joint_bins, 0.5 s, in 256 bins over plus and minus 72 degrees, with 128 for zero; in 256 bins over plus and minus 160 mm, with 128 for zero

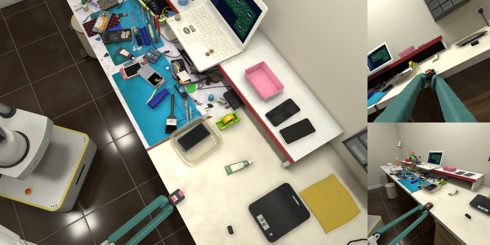R joints 31 45 111 -89 -83 60, 965 -61 1, 56 82 -10, 63 -50 -59, 18. Torso joints 164. Camera 1048 -115 1179, -8 35 -93, 96 27 1

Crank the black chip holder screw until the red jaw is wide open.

127 129 127 128 127 140 24 128
